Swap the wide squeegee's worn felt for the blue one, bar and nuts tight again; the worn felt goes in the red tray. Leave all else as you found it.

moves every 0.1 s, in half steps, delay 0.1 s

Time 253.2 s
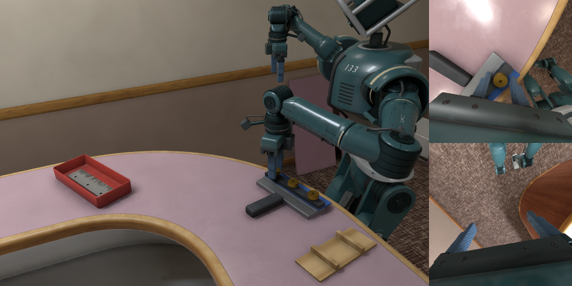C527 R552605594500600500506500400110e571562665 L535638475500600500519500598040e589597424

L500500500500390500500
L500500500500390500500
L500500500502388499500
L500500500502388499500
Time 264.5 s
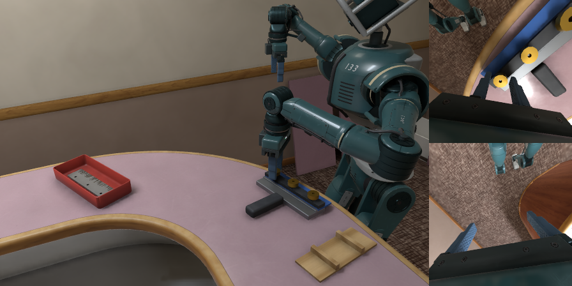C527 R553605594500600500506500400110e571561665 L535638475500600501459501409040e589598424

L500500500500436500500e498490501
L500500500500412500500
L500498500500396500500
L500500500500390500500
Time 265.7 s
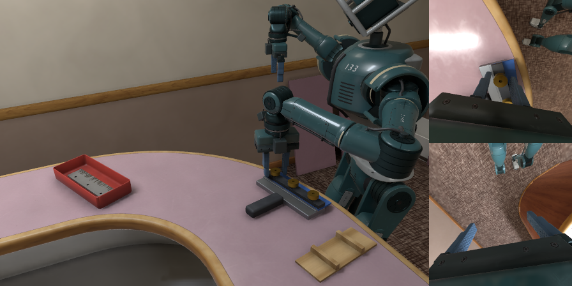C527 R553605594500600500506500400110e571561665 L535638475500600500595500532040e589597424

L500500500500388500500
L500500500500388500500
L500500500500390500500e498492501
L500500500502390499500
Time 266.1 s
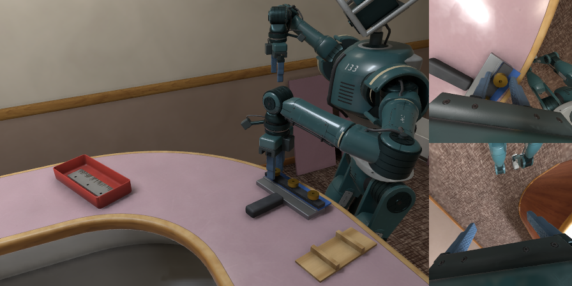C527 R553605594500600500505500400110e571562665 L535638475500600500539500592040e589596424

L500500500502390499500
L500500500500390500500
L500500500500390500500
L500500500500390500500
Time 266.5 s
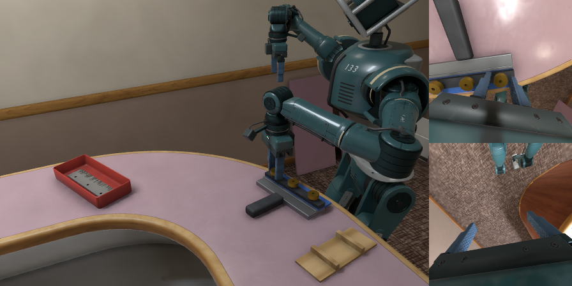C527 R552605594500600500506500400110e571562665 L535638475500600500457500590040e589596424

L500500500502388499500
L500500500502388499500
L500500500499392498500e501494498
L500500500499404498500
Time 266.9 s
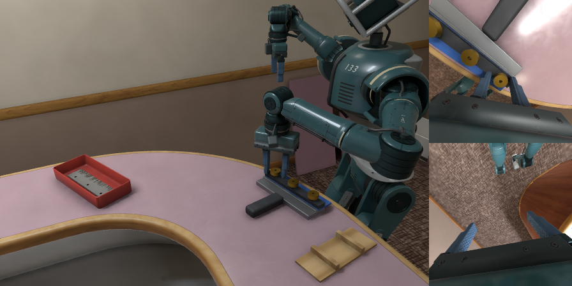C527 R553605594500600500506500400110e571562665 L535638475500600500402500520040e589596424

L500500500500422500480
L500500500500454500500
L500500500500484500500
hold
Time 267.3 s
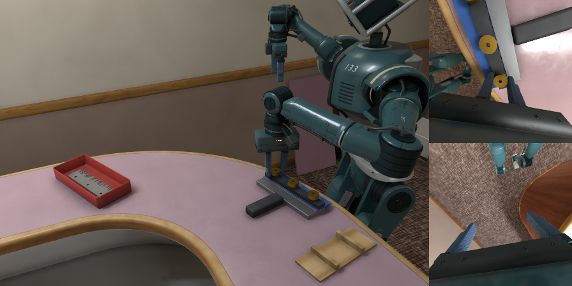C527 R553605594500600500506500400110e571562665 L535638475500600500400500491028e589596424

hold
hold
L500500500500546500490
L500500500500590500500
L500500500500604500500
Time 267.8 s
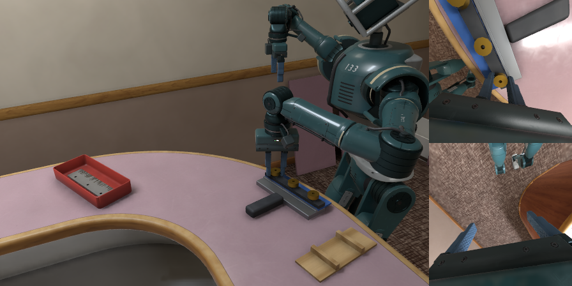C527 R552605594500600500506500400110e571562665 L535638475500600500403500525028e589596424

L500500500500606500500
L500500500500606500500e498494501
L500502500500606500500
L500502500500606500500
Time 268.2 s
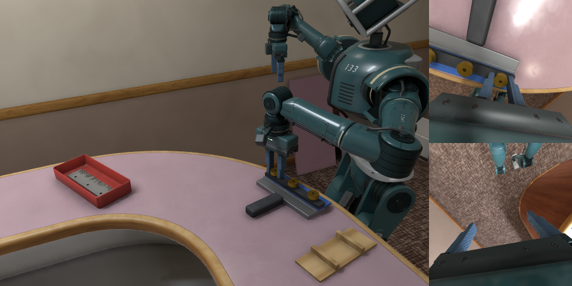C527 R553605594500600500506500400110e571562665 L535638475501600500460500592028e589596424

L500502500501606502500
L500502500501606502500
L500502500500606500500
L500502500498606501500
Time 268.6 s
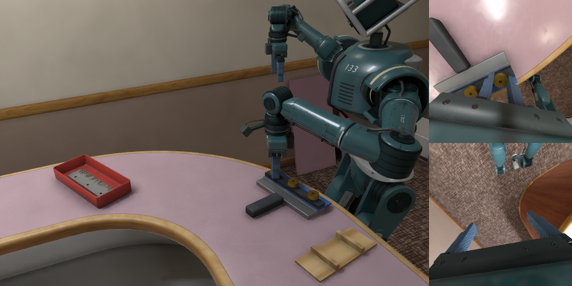C527 R553605594500600500506500400110e571562665 L535638475501600500529499596028e589597424

L500502500498606501500e503496497
L500502500500606500500
L500502500500606500500
L500502500501606502500
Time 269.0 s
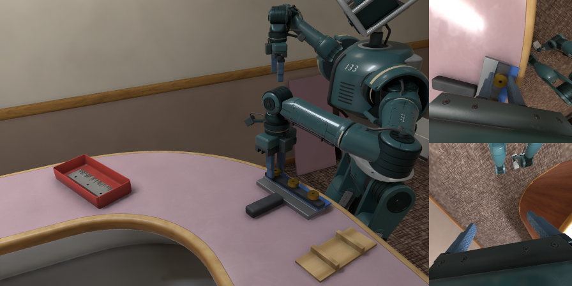C527 R553605594500600500506500400110e571561665 L535638475501600500589499545028e589597424

L500504500501606502500
L500504500499606502500
L500504500498602501500
L500504500500584500500
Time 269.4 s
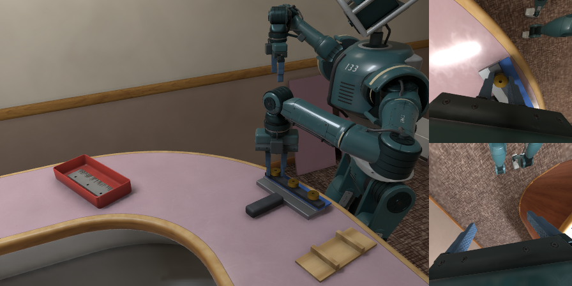C527 R553605594500600500506500400110e571561665 L535639475500600500592500461028e589597424

L500504500500564500500e500494500
L500504500500546500500
L500504500500536500500
L500504500500532500500
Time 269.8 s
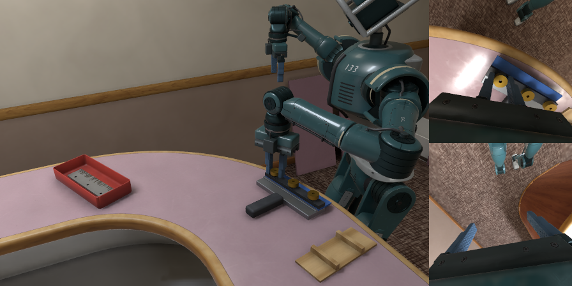C527 R553605594500600500506500400110e571562665 L535639475500600500573500432028e589597424

L500504500500532500500
L500504500500532500500
L500504500500532500500
L500504500500532500500
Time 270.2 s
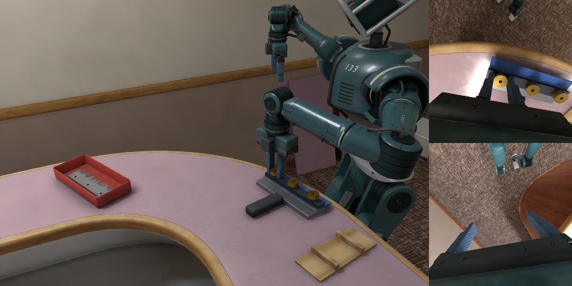C527 R553605594500600500506500400110e571562665 L535639475500600500557500418028e589597424

L500504500500530500500
L500500500500496500500
hold
hold
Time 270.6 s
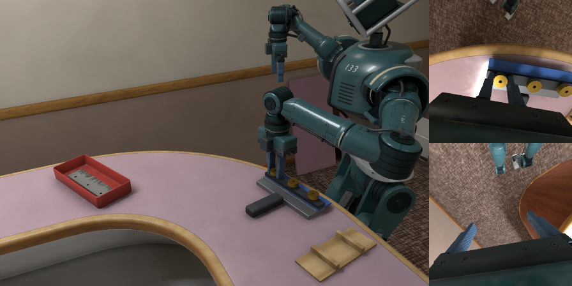C527 R552605594500600500506500400110e571562665 L535639475500600500553500415027e589597424

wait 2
L500504500500504500500
L500508500500510500500
L500508500500520500500
L500508500500526500500
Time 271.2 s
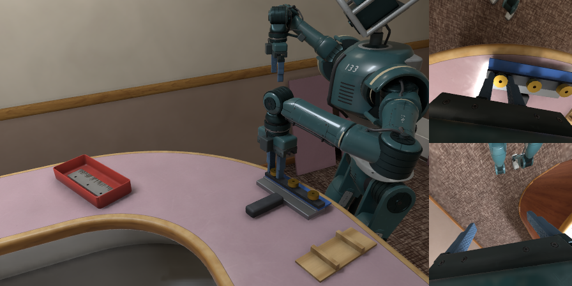C527 R553605594500600500506500400110e571562665 L535639475500600500546500411027e589597424

L500508500500518500500
hold
hold
L500506500500504500513
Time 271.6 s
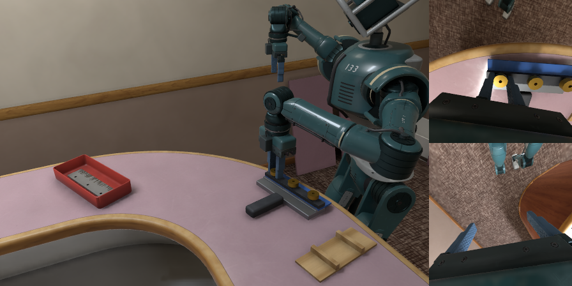C527 R553605594500600500506500400110e571562665 L535639475500600500542500409028e589597424

L500502500
hold
hold
hold
